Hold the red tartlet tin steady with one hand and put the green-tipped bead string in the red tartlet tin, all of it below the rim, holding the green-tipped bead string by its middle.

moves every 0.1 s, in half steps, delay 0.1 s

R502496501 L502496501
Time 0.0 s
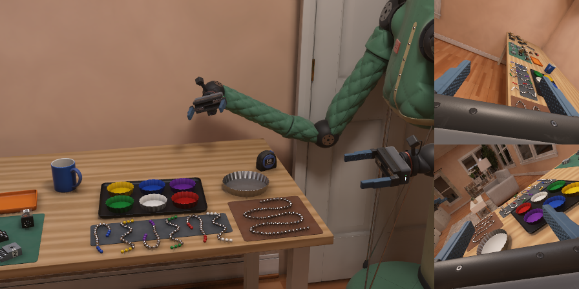C522 R489679761487507401405529515110e611723829 L588662601402507484482482597110e740721661

L502498501
R503490504e497490498 Le496494503
R503482504e497484498 L503498504e502486505
R501476503e497476498 Le504478509
R502472501e496470500 Le506474510
R502464501e496466500 Le508468511
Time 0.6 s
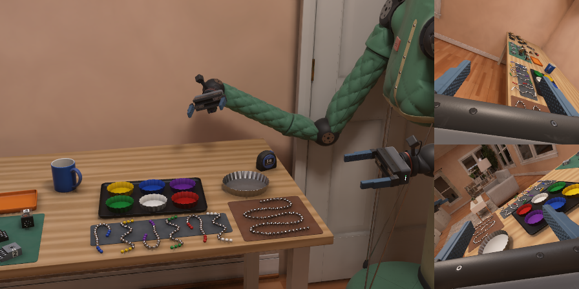C522 R489675761487507401405529515110e611719829 L588662601402507484482482597110e742716663

R503460502e497462498 Le509462512
R503458504e497458498 Le509458512
R501458503e497456498 Le509456512
R502458501e497456498 Le509456509
R502456501e497456498 Le508456507
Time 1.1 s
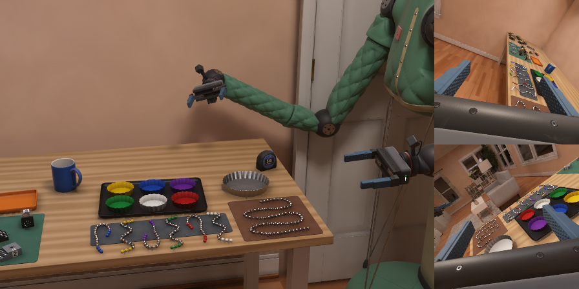C522 R489666761487507401405529515110e611711829 L588662601402507484482482597110e745707666

R503458504e497460498 Le508458507
R503462504e497464498 Le504464505
R502468501e496468500 Le503470504
R502474501e496474500 Le500476500
R501480503e497480498 Le498482499
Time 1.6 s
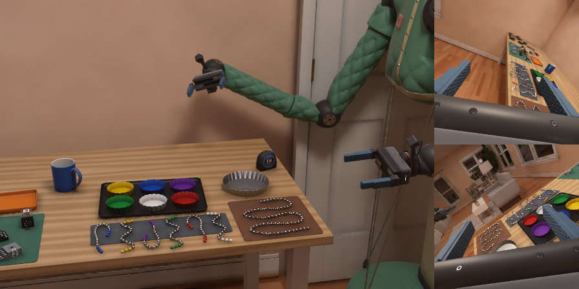C522 R489656761487507401405529515110e612701829 L588663601402507484482482597110e748696668

R503486504e497488498 L502494501
hold
hold
R501504487502500501494 L479504509497508498460
R498514471506502501500 L451510514494516494460
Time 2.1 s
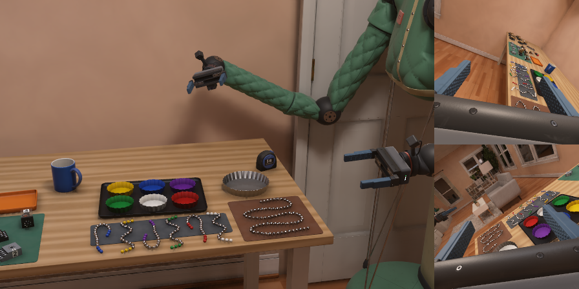C522 R489654761487507401405529515110e612699829 L588662601402507484482482597110e749693668

R495526451510502503500 L423518519491526492460
R493532443511502504500 L408524522488532489460
R492536436514502503500 L400526524486534488460
R493534439514504503500 L400524527486534488474
R494534442514504503500 L401524529488534489500
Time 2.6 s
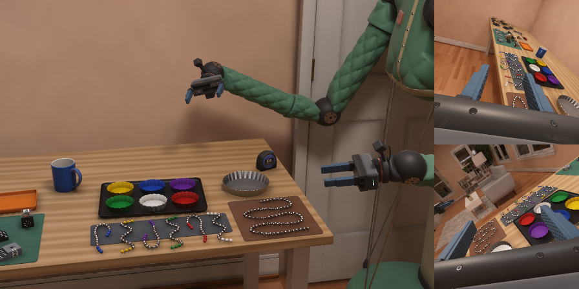C522 R487663746485517403405525519104e610698824 L565669606402516508507492599040e734687636

R496536441514502503500 L401524529486536488500
R495536442512502502500 L405526527486534488500
R495536440512504502500 L403526526486534488500
R493536439513504505500 L406530525486534488500
R493536439513502505500 L403528526486536488500
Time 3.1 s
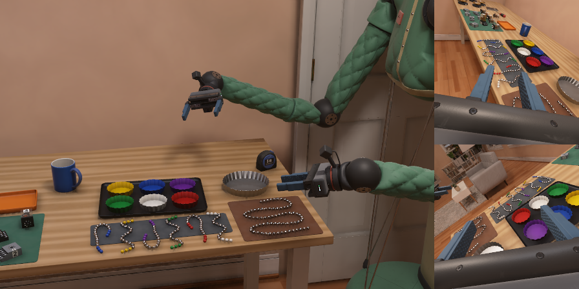C522 R485672731482527405405520524104e609698819 L541677612410527533535500594040e713682617

R494536442514502503500 L406530525488536489500e361482457
R495538444514504503500 L406528525488534489500e358484471
R495538444514504503500 L409530527486534488500e355482481
R495538447512502502500 L413528525485532489500
R494538446511502504500 L413532525486532488500
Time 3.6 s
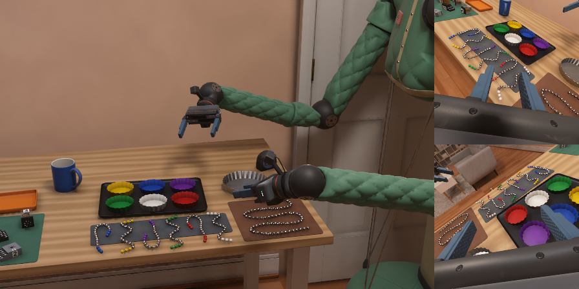C522 R483684714479538410405514528104e607696812 L515686617428541556563505578040e679676605

R494540446513504505500 L413534525486532488500e347488524
R493542450514504503500 L416536524486532488500e344488537
R493544450514502503500 L415540528488534489500
R493546455512502502500 L419542526487532490500
R493548455512504502500 L422546530485532489500
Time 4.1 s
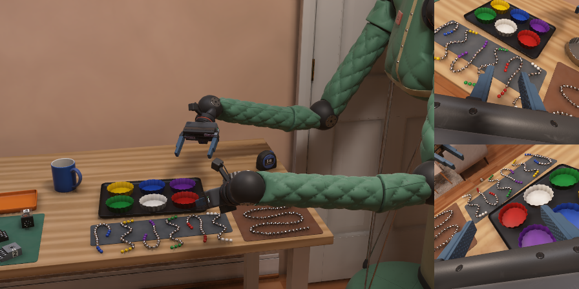C522 R480696700476548416405507531104e604694804 L491697623452554569584505554040e642671609

R495548460511504504500 L433550529485530489500
R495544468511502504500 L446550527487528490500
R496538479510502503500 L467546523489522491500
R498526487506502501500 L485536519491516495500
R501516494504502500500 L498522512495508497500
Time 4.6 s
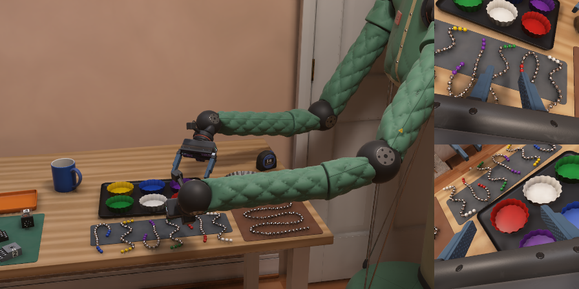C522 R478710689472556422406501534104e603691796 L473713630479565573596500528040e608660621

hold
hold
L501496503
hold
hold
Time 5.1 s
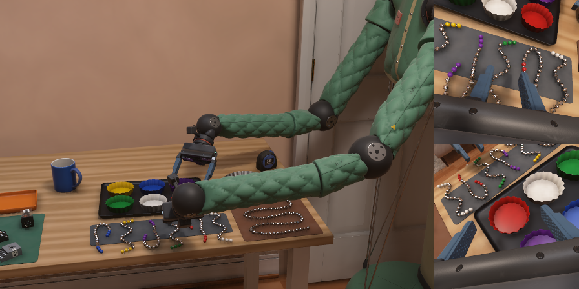C522 R478711688471557423406500535104e603691796 L473715631481566572597500526040e606659622

hold
hold
R506492501 L506492501
hold
hold
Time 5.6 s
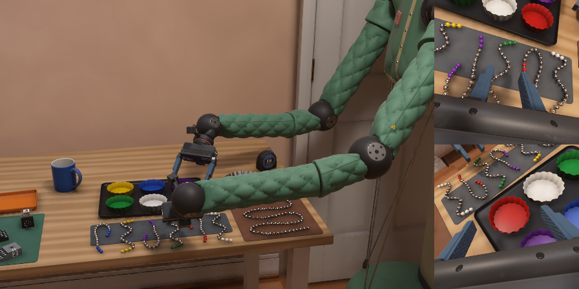C522 R478711688472557423406500535104e603691796 L473715631481566572597500526040e607659622

R501496503
hold
R500498500 L503496504500502500497
R496504486 L498504512500504500497
R492510473 L493514521500506500500
R488520468 L492524523498508499500
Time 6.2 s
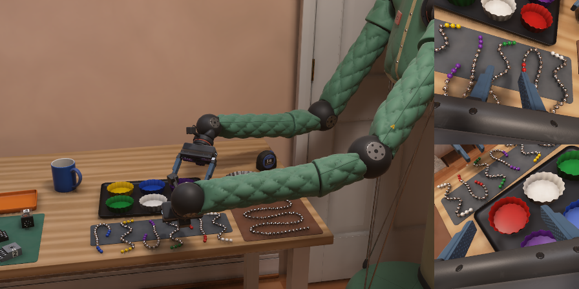C522 R478712687472557423406500535104e602691795 L473715632482566573597500524037e605659623

R487528470 L494530519497508501500
R492530477499500502500 L497530514499506502500
R498532487 L501528510500506500500
R500524496 L504518505498506499500
R503514499 L504510505
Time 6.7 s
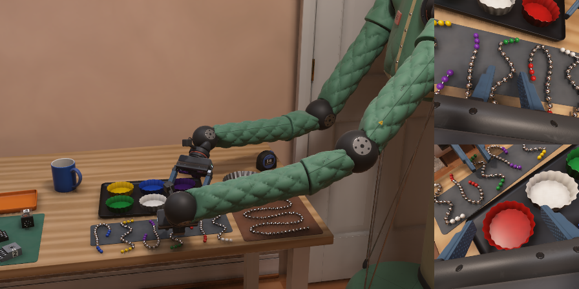C522 R475721680472557423406500535104e600688788 L471724636487566574598500517037e597657630

R503506502 L505506503
hold
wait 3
R501496503
hold
R501496503
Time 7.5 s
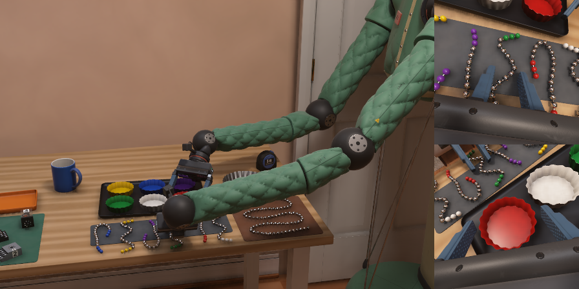C522 R474723680471557423406500535104e600688788 L471726636488567573599500516037e596656630

hold
hold
R503496504500500500481 L503494502500500500471
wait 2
R502494501
L505496503499500502497
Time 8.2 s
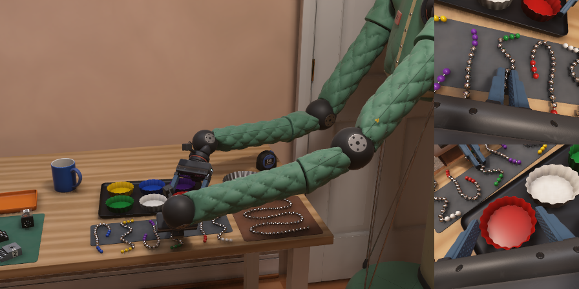C522 R474723680471557423406500535089e600688788 L471726636488567573599500516008e596656630

hold
hold
L503478504
L503458504501498498500
L502434501500492500500e500496496
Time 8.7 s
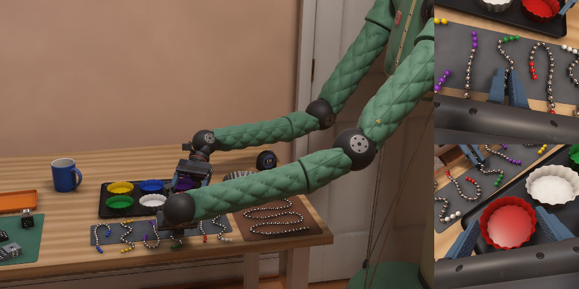C522 R474723680471557423406500535089e600688788 L471723636488567573599500517008e598657629

L503418502500486500500e518504485
R503496502 L504400505498480499500e525506475
L501396510498478499500
L501392519497476501500
R501496503 L502398533500476500500
